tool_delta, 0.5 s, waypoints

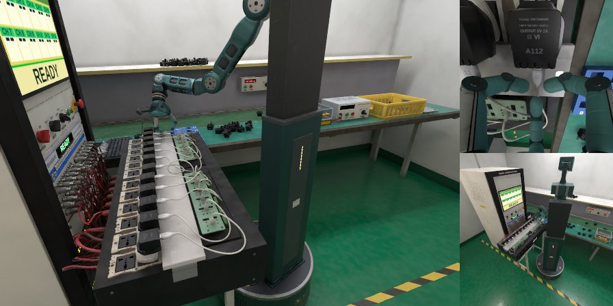R -325 394 1117, 7 100 -4, 22 2 98, 23, tips 0 -20 136, 17 10 137, -17 10 136. Base. Camera 540, -1 41 91, 100 2 0

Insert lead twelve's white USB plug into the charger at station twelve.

R503499513500500500501t500499500i500500500m500500500 B500500500
